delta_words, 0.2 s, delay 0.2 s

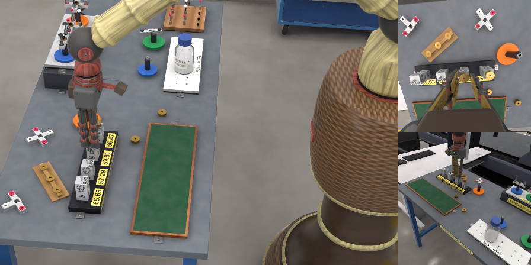R -225 1136 1257, -1 100 0, 9 0 100, 30. Camera 1231, 3 66 75, 100 -4 0

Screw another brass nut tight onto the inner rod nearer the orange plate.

R left 1 tipaway 1 ccw 58
